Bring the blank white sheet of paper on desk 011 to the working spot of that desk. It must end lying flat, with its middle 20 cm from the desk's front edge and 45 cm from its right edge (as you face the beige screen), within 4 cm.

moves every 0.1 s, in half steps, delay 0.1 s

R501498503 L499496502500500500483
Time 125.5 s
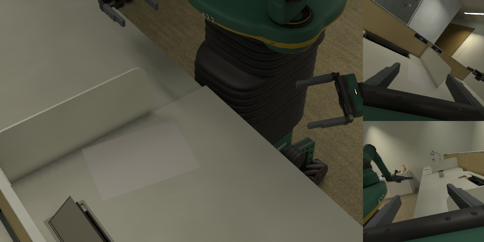C546 R462772615561507421421503439110e446694683 L572788532401507485483462591110e627710565

L490500503499500497500
L475504504498500495476
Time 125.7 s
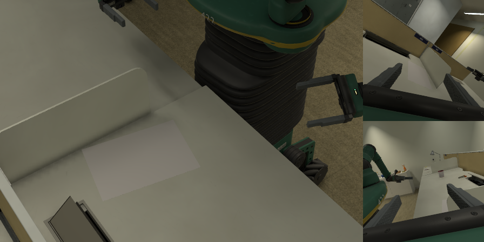C546 R462772615561507421421503439110e446694683 L572788532401507485483462591094e627710565

L449508506497500490500
L426514506496500488481
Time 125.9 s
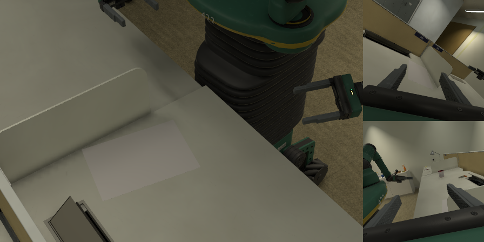C546 R462772615561507421421503439110e446694683 L568789532402509485482464591076e626709565

L409520507494500485500
L401522506493500483500
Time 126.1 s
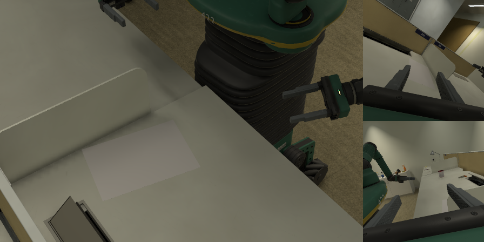C546 R462772615561507421421503439110e446694683 L559792533402514485481466592060e623707563

L398522507494500481500
L398522507493500483500
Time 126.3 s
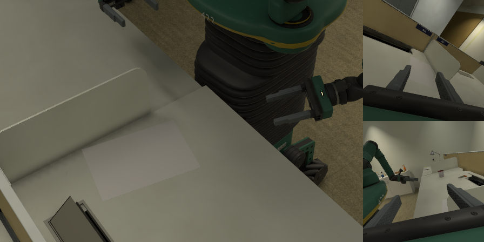C546 R462772615561507421421503439110e446694683 L548794533403519484479470593060e620705561

L398522507495500483500
L398524507495500483500
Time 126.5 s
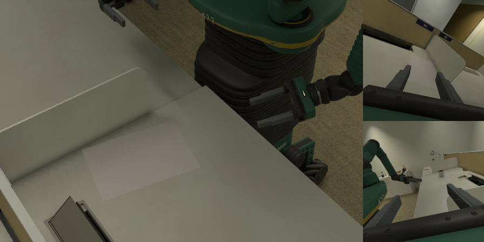C546 R462772615561507421421503439110e446694683 L537797534404525484477473594060e616704558

L398524507494500485500
L400524508494498485500
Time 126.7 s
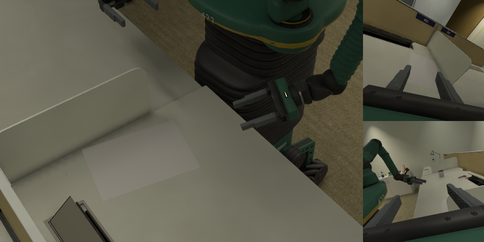C546 R462772615561507421421503439110e446694683 L526800534406530484476476594060e613704555

L401524506494498485500
L399526505494500485500
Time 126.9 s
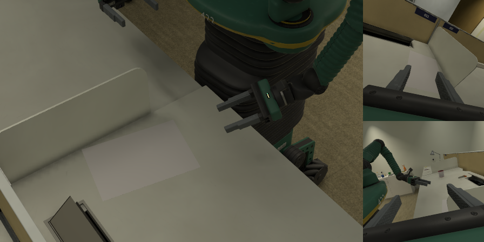C546 R462772615561507421421503439110e446694683 L516803535408534483475479594060e609706551

L399528505494500485500
L401528506494498485500
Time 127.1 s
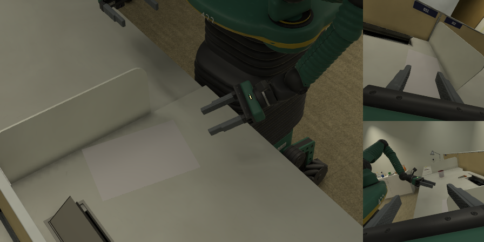C546 R462772615561507421421503439110e446694683 L505806535409538483474482595060e603709547

L401530504494498485500
L402532502494498485500
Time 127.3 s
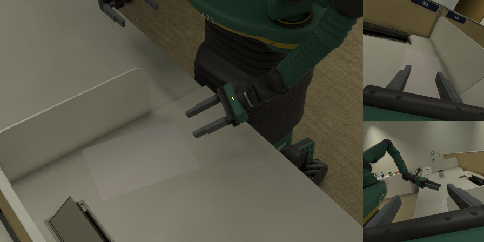C546 R462772615561507421421503439110e446694683 L494809536411542482473485595060e594711542

L402534502494498485500
L402534502494498485500
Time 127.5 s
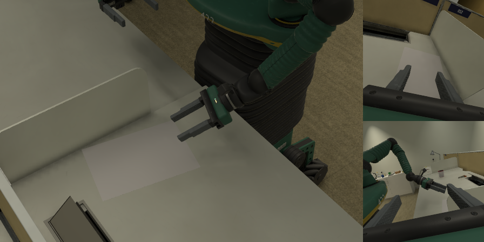C546 R462772615561507421421503439110e446694683 L484813536414547481473488595060e583713539

L403538500493498483500
L406544501493498483500
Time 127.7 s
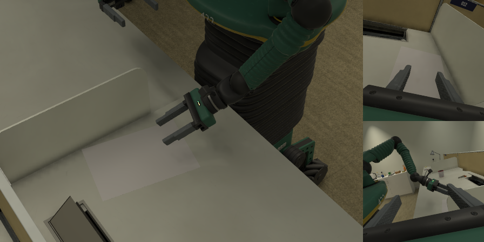C546 R462772615561507421421503439110e446694683 L473817536416551480472491596060e570714537

L415548500493498485500
L427550496494498485500
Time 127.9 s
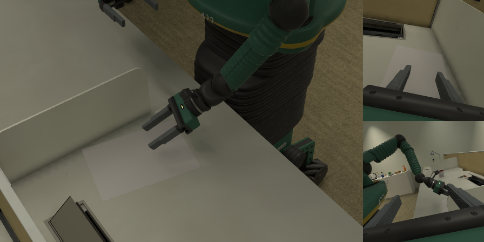C546 R462772615561507421421503439110e446694683 L464823537419555479472495596060e557716538

L449544495496498488500
L470532494496498492500
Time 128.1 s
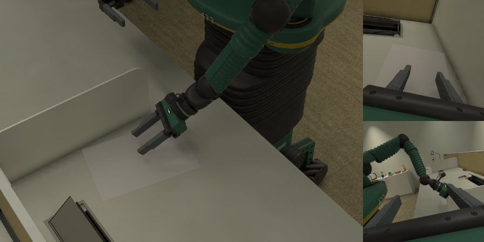C546 R462772616561507421421503439110e446694683 L455829536423560478471498596060e544720541

L489520496
hold
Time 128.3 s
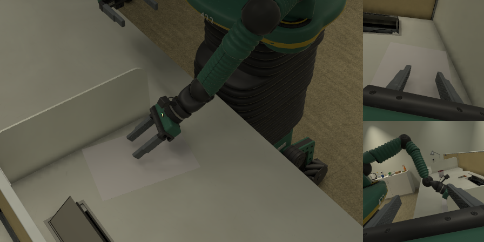C546 R462772616561507421421503439110e446694683 L454832536424561477471499596060e542721542

R502496501 L503498499498500499500
hold
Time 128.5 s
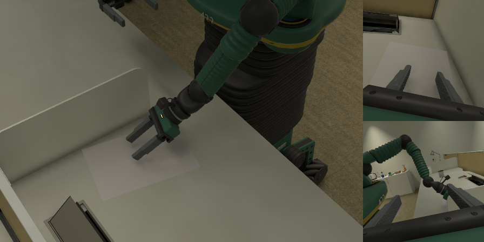C546 R462772616561507421421503439110e446694683 L454832536424561477471500596060e541722542

hold
hold
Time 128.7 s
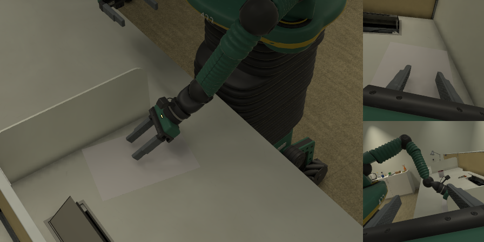C546 R461772616561507421421503439110e446694683 L454832536424561477471500596060e541721542

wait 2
L504496499
hold
L502496501
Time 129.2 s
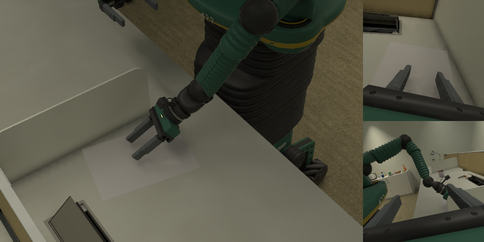C546 R461772616561507421421503439110e446694683 L454832536424561477471500596060e541721542

hold
hold
L502516501
